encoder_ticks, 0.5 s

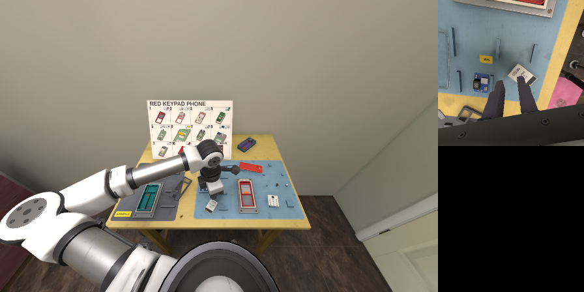R joints -76 91 88 141 87 90 3, 545 26 62, 0 -1 -100, -93 -36 1, 21. Torso joints 592. Base. Head 0 43. Camera 253 0 589, 73 0 -68, 0 -100 0
1188,3089,3048,3651,3038,3072,2087,21,592,0,0,2048,2048,2538

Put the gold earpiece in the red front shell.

923,3075,3073,3701,3065,3072,2121,21,588,0,0,2048,2048,2538
